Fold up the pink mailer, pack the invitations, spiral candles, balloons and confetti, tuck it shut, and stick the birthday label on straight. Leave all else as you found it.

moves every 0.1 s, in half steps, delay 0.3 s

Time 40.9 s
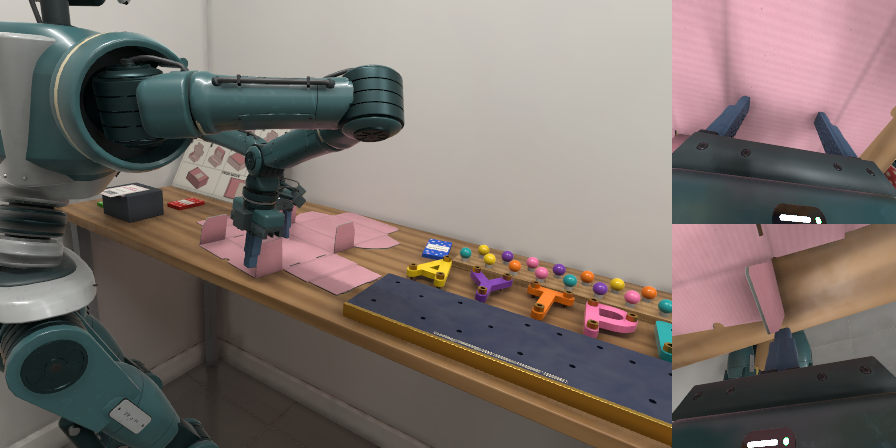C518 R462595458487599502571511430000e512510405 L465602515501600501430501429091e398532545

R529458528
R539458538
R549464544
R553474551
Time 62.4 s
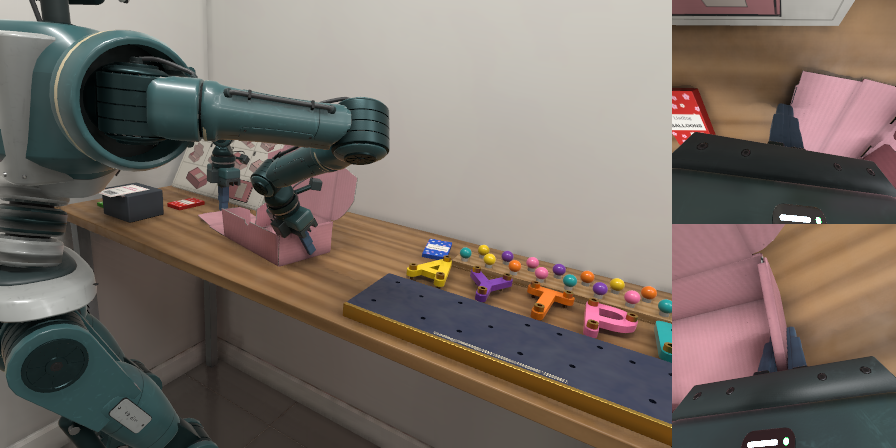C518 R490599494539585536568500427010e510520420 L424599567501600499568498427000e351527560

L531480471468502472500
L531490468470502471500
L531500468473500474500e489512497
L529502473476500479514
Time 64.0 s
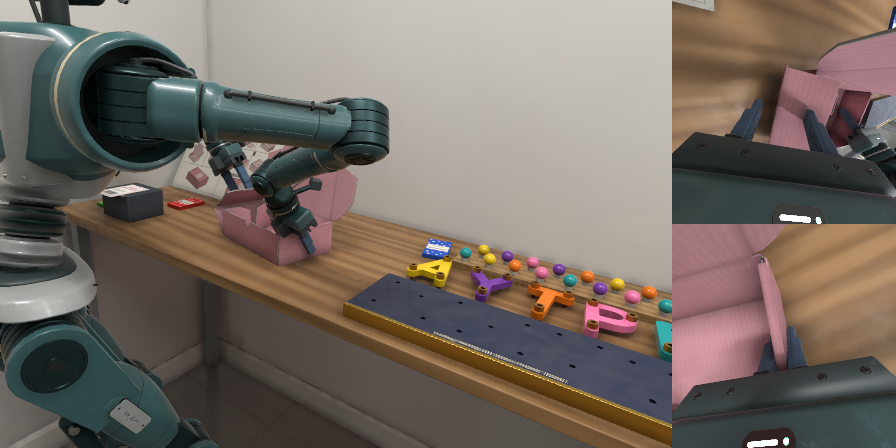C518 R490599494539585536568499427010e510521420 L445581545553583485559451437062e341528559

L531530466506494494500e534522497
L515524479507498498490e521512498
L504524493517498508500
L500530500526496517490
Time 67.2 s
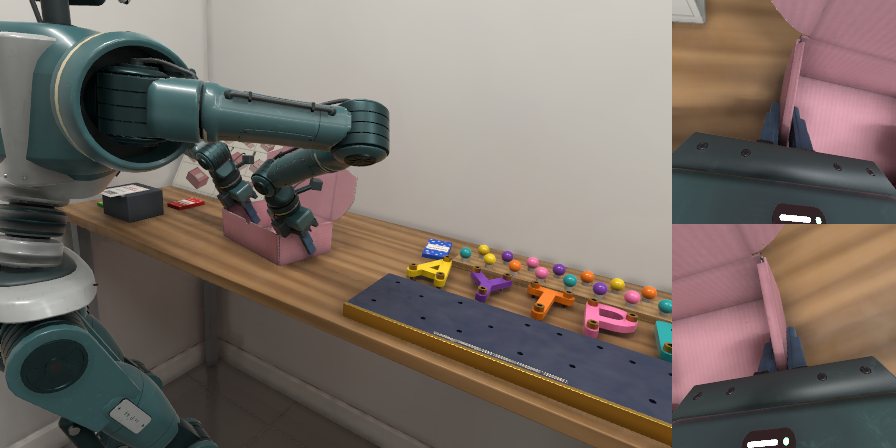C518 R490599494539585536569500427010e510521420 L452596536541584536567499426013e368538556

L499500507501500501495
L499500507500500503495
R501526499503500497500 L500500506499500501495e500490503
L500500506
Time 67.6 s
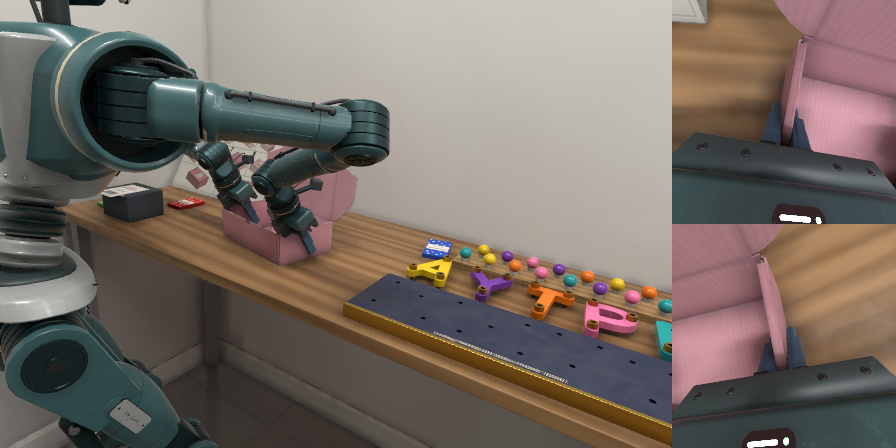C518 R490599494539585536569500427010e510521420 L452596536540584537568500427010e367538556

hold
hold
hold
hold
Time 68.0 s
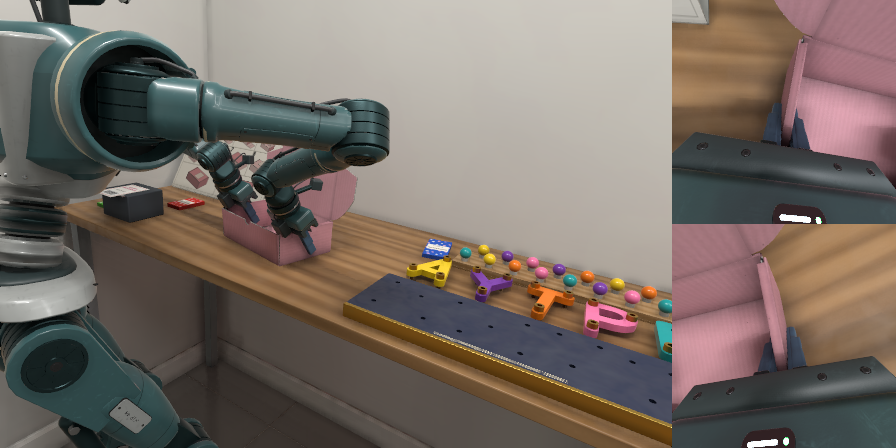C518 R490599494539585536569500427010e510521420 L452596536540584537568500427009e368537556

L499504507497502500504
L496510510
L496516510
L496526510
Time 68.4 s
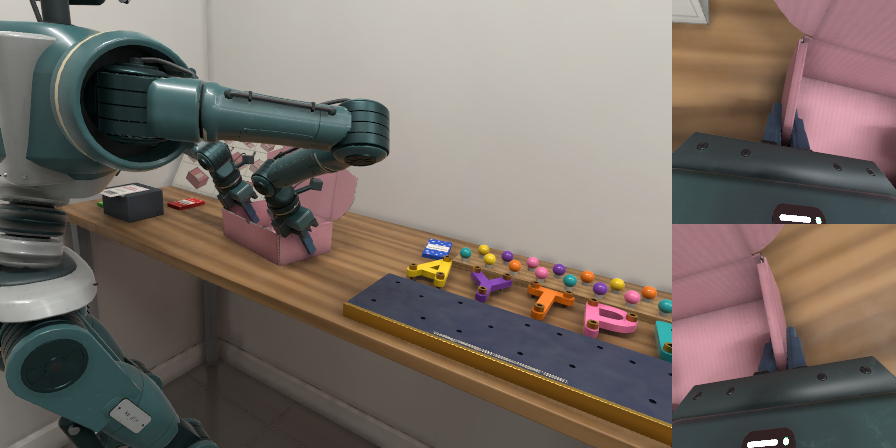C518 R490599494539585536569500427010e510521420 L452596536539584538568501427009e368537556

L496536510
L496544510
L494542509499502501504
hold
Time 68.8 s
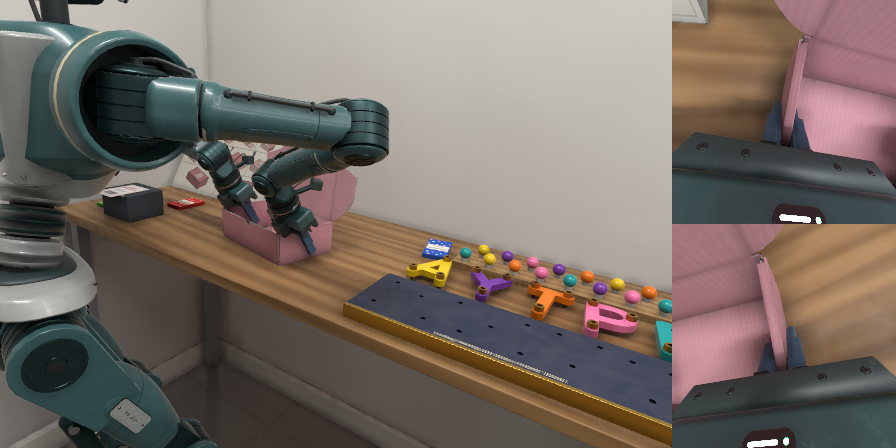C518 R490599494538585537569500427010e510521420 L452597536540584537568500427009e368537556

hold
hold
hold
hold
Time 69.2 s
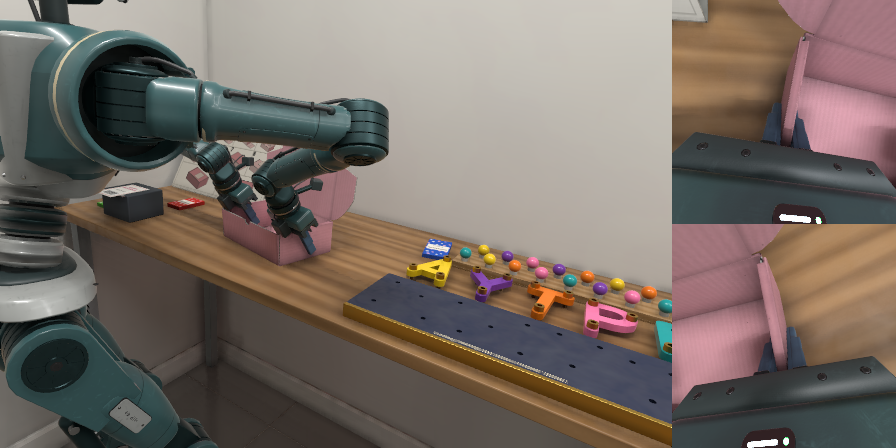C518 R490599494538585537569500427010e510521420 L452597536540583538568500427009e368538556

L503504503500500500500
hold
hold
L503504503500500500500
L501502501
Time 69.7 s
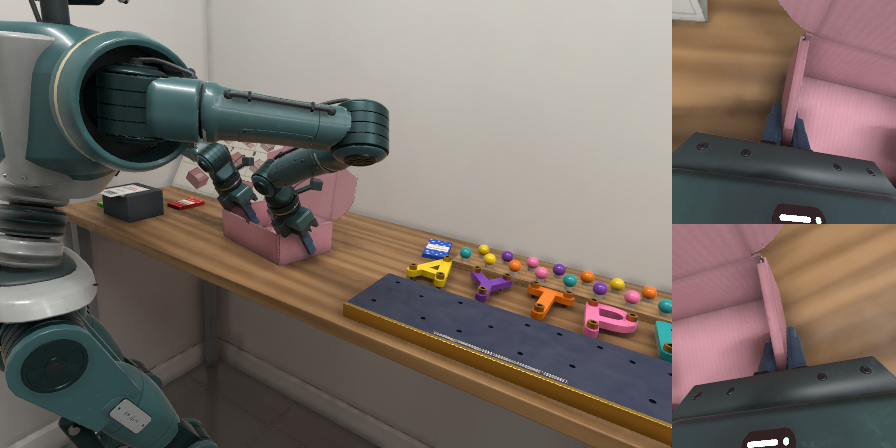C518 R490599494539585536569500427010e510521420 L452597536540584538568500427009e368538556

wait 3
L503502500500500500514
L503502500500500500506
hold
hold
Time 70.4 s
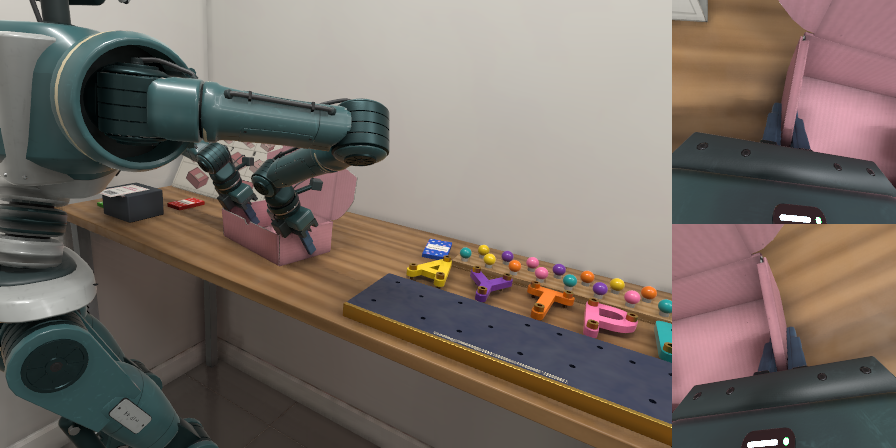C518 R490599494539585536569500427010e510521420 L452597536540584538568500427009e368538556

L501504501
L501498501499500501500
L503494503499500501493
L500494506
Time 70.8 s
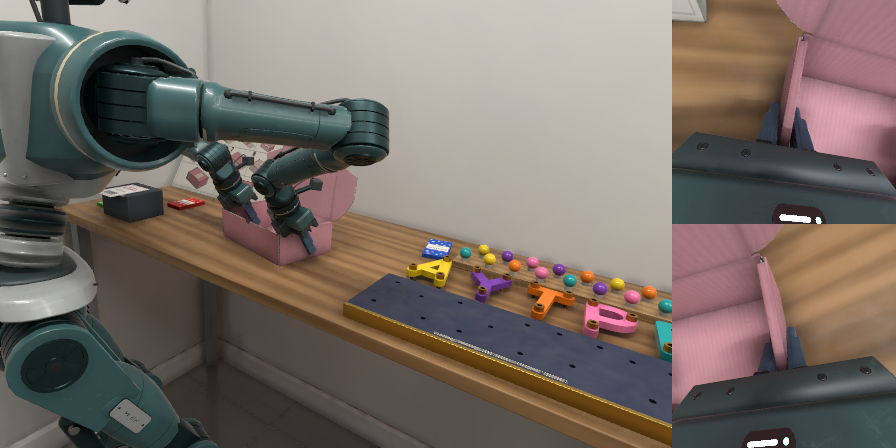C518 R490599494539585536569500427010e510521420 L452597536540584537568500427015e368538556

L500496506
L500496506
L500498506501502499495
L500498506500502497495
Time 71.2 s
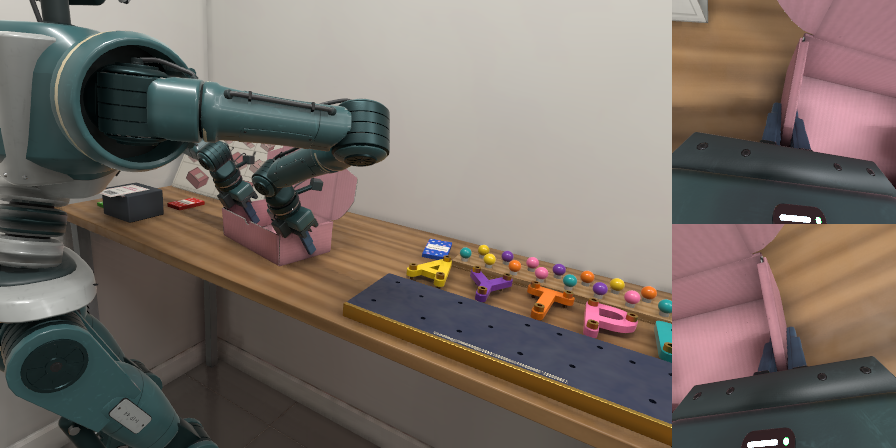C518 R490599494538585537569501427010e510521419 L452596536539584537568500427010e368538556

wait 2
L500502508500502497504
L499508510
L496516510
L497524509
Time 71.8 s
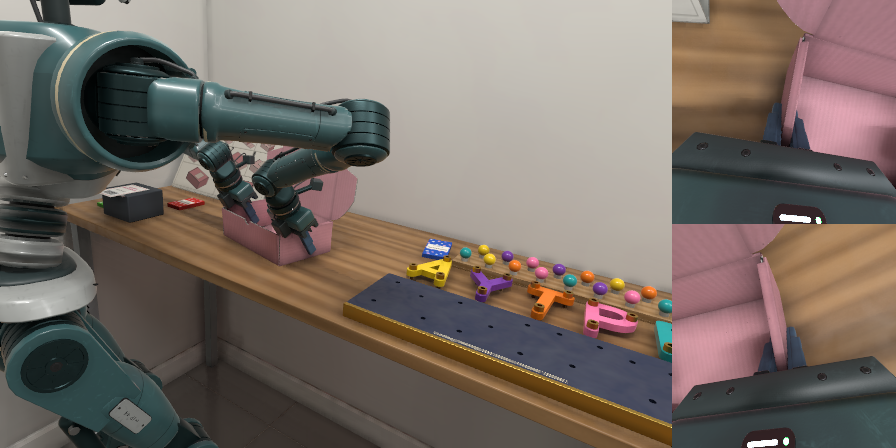C518 R490599494538585537569500428010e510521419 L451596536539584537568501427009e368538556

L497536509
L497546509
L496548510
hold
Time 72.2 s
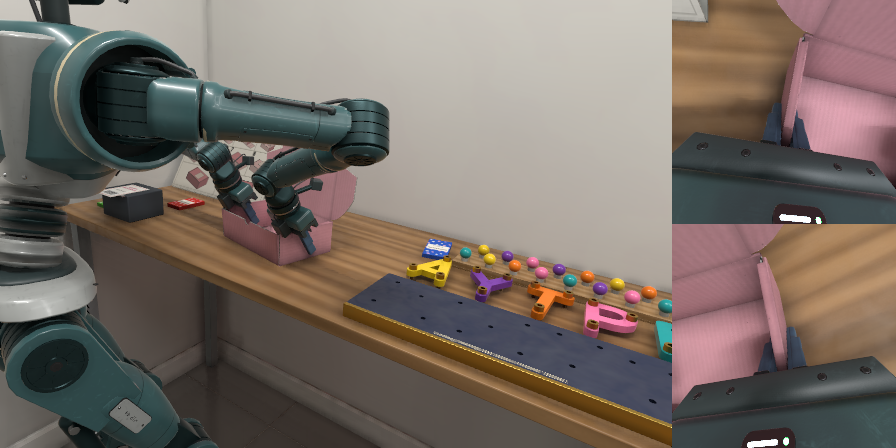C518 R490599494538585537569500427010e510521420 L451597536540584537568500427009e368538556

hold
L496542507499502501504
hold
R501522499503500497514 L496538507499502501515
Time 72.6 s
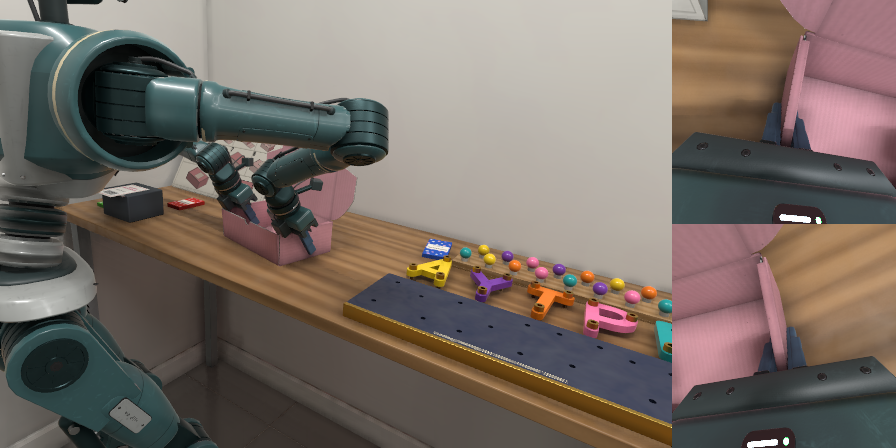C518 R490599494538585537569500427010e510521420 L452598537540583537569500427010e367539556

R503508500501500496513 L499516504499502501513
R503488500 L500486503e499488504
R503456503 L501454504e500472508
R504424501506500497540 L499428501503502497512
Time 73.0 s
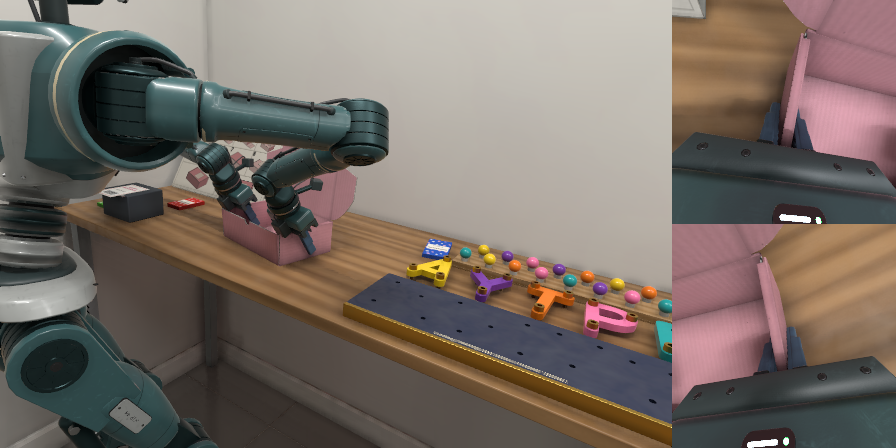C518 R490599494538585537569500427014e510521420 L451599536540584536568499427018e367539556

R520404483503498497540 L485410505496500504500
R538404461500494500540e509436419 L466406512487498513500
R565438432499488501540 L430434524476498524500
R583478411496484501537 L396468533465498536500
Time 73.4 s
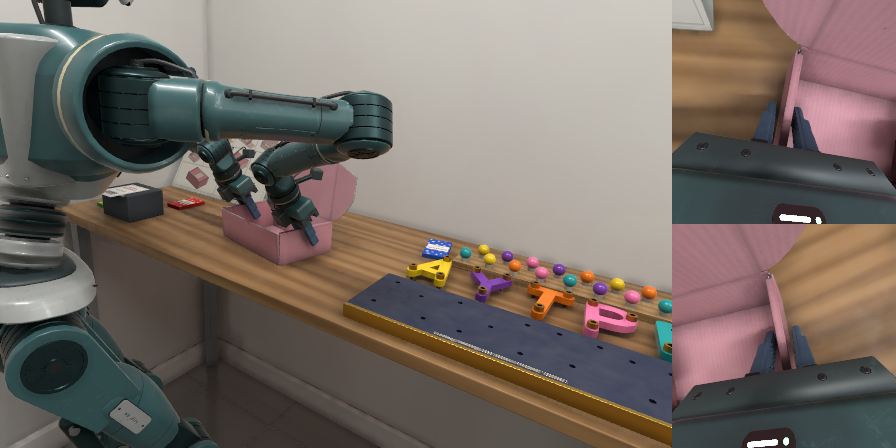C518 R491591494539584537569500427028e511517418 L451590537539585536568500427023e367535558

R596500401494484503500 L378488540461496543500
R603502411494484503500 L379492539461496540500
R615506450494484503500 L399496530469496532500
R626508496494484503500e497492494 L425496522479498522500
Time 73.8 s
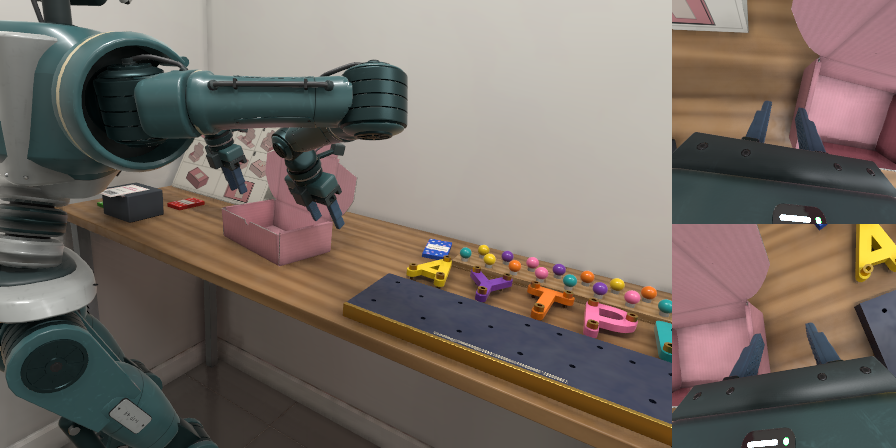C518 R503577481536585539574499433064e511509394 L437576541524594523569499428035e356525561

R632506530494484503500 L461500515489500514500
R629506545494484503500
R625506549494484503500 L499502499
R621506547494484503500
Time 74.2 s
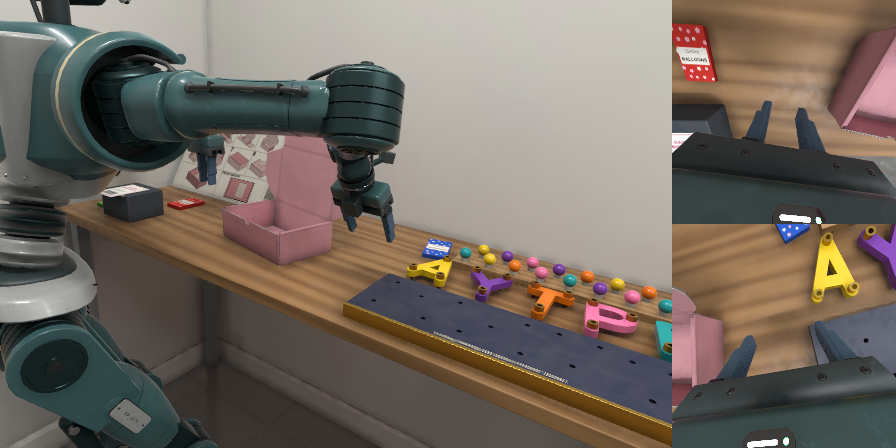C518 R527578471529587540582500442083e507509377 L416575547502600501571499429035e341522560

R601506542496488501500 L500502500
R574506533497492500500
R540504519
hold
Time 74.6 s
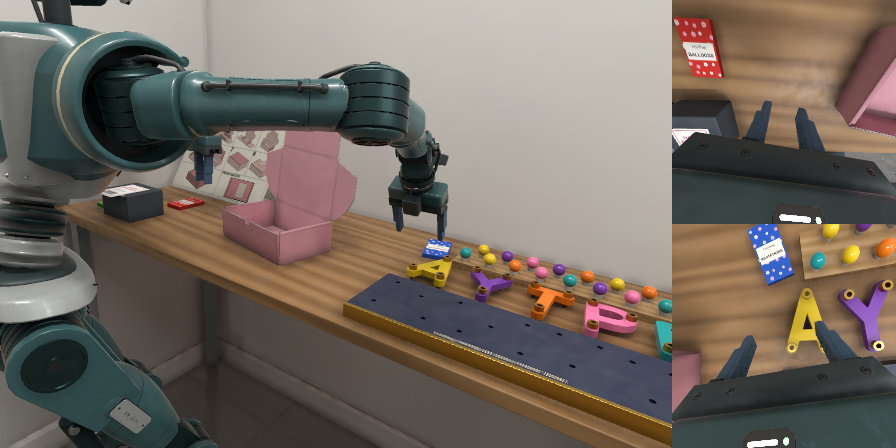C518 R553578480521589540588500452083e511510393 L415575548500600500571500429035e341522560

hold
hold
R500502500
hold
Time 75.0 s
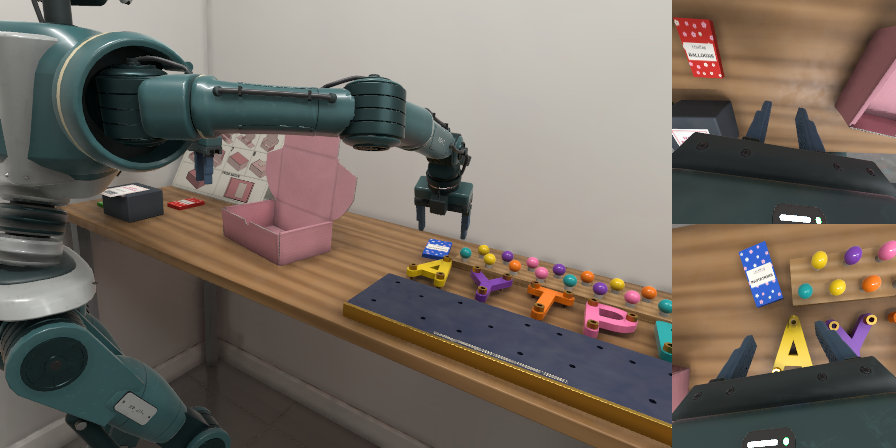C518 R564579485520590539589500455083e512513402 L415575548499600500571500429035e341522560

B503499504
B512494516
B522489531
B527487537
B522490530
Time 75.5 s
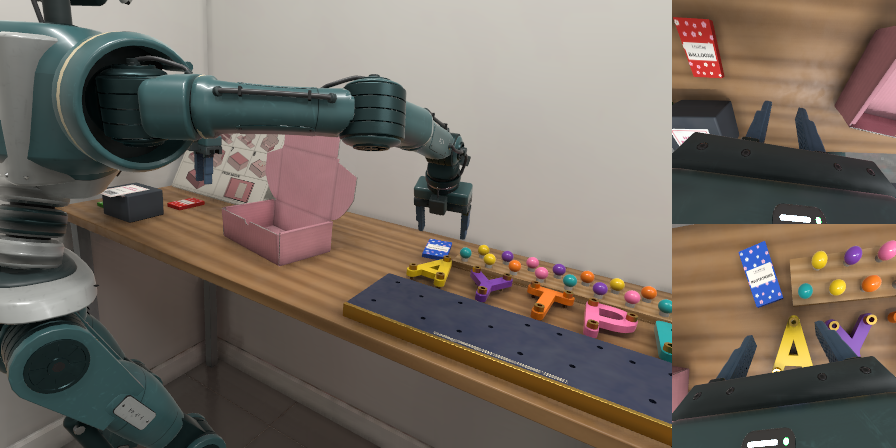C518 R564579486520590540590500455083e513513403 L415575548500600500571500430035e341522560

hold
hold
hold
hold
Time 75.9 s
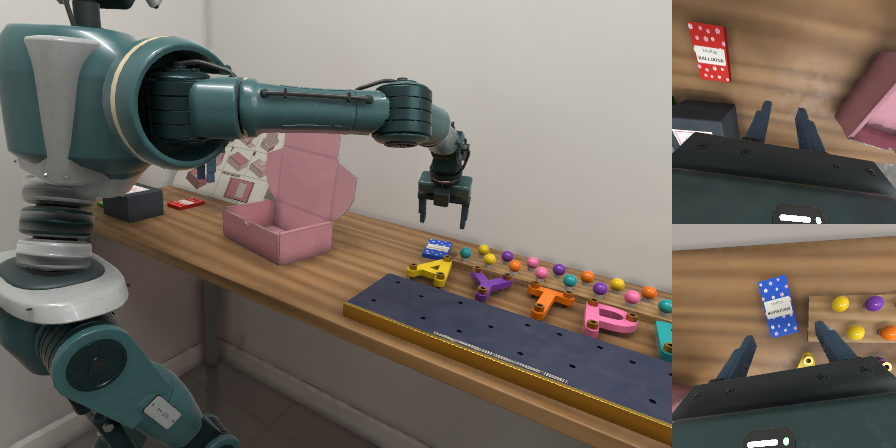C518 R569579506516590541593500464083e525513418 L415575554499600500577500436035e339522559

hold
hold
hold
R502528518
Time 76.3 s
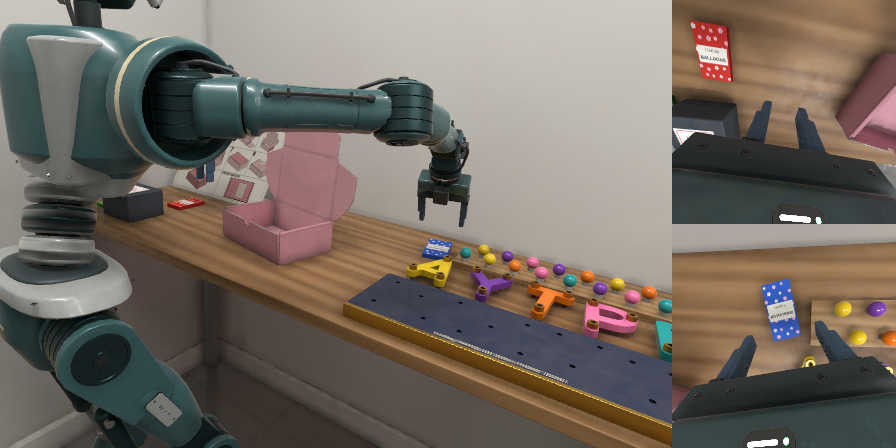C518 R568579506516590541593500464083e525513419 L414575554500600500577500436035e339522559

R508560538
R511588549499498501500
R515594548
R510578535
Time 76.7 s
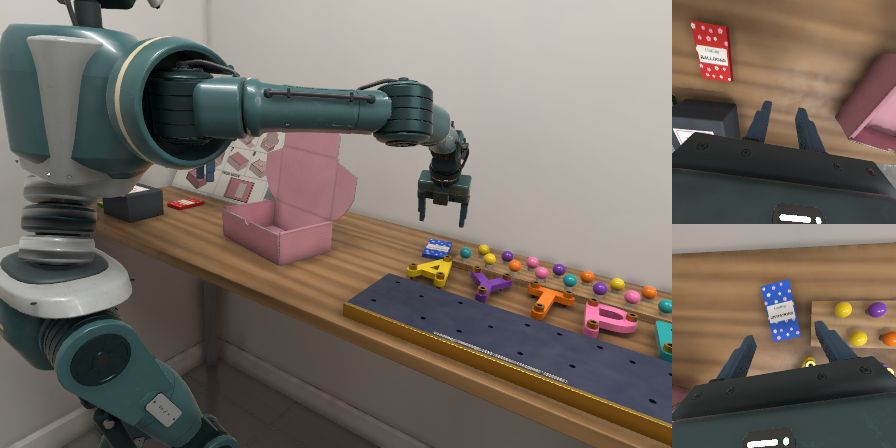C518 R568581507516590541593500464083e525514420 L414575554500600500577500436035e339522559

R507550521501500499463
R504522510
R501508504
hold
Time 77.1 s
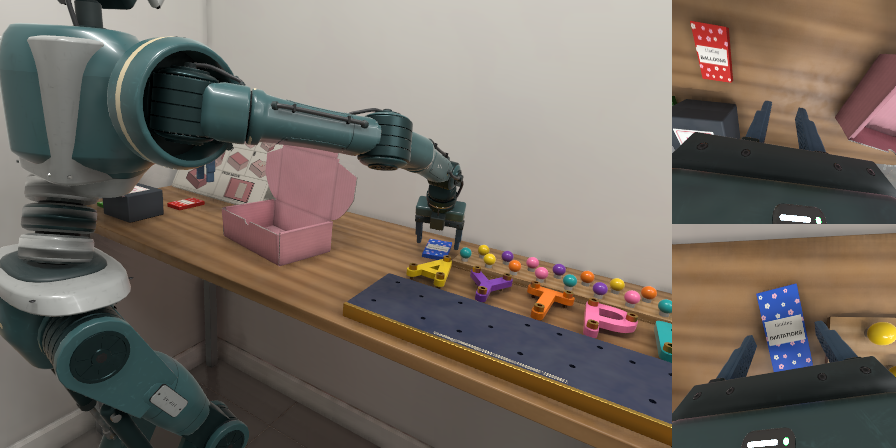C518 R571598517515590541594501465083e521526436 L414575554499600500577500436035e339522559

hold
hold
R503496500
R503474500
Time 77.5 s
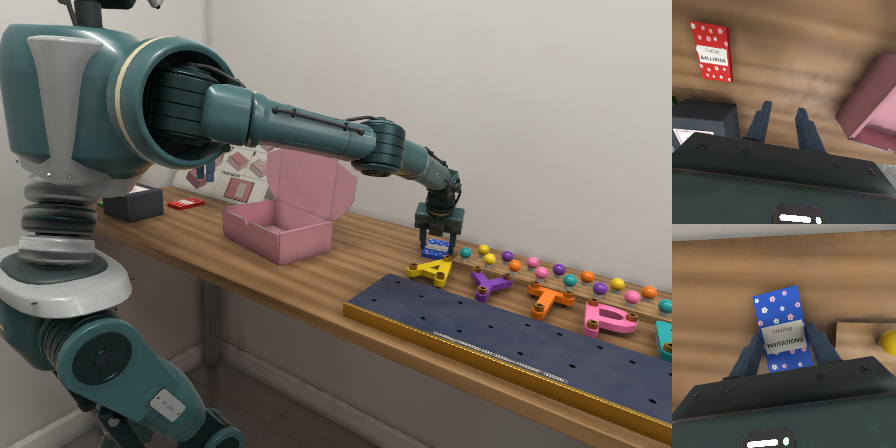C518 R571601518515590541594500465059e519529439 L414575554500600500577500436035e339522559

R501448501e511466488
R500434500e511456483
R500438500e508458486
R500462500e504480490
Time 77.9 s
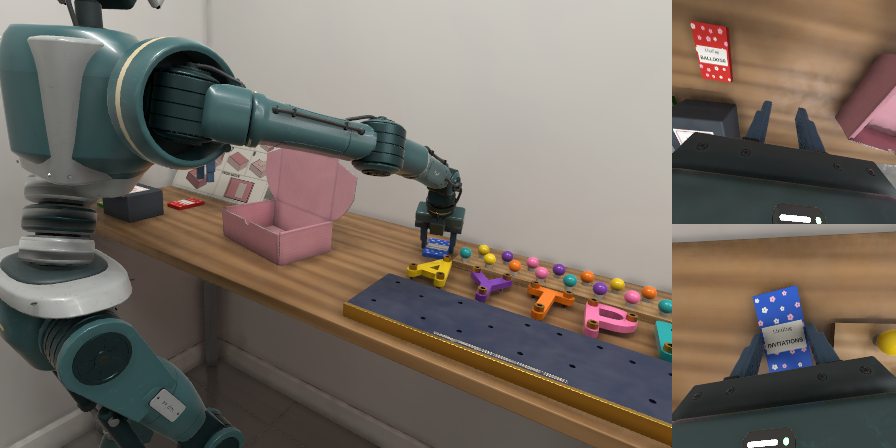C518 R571599518516590541594500465058e520528438 L414575554499600500577500436035e339522559

R499486501e501494499
hold
hold
hold
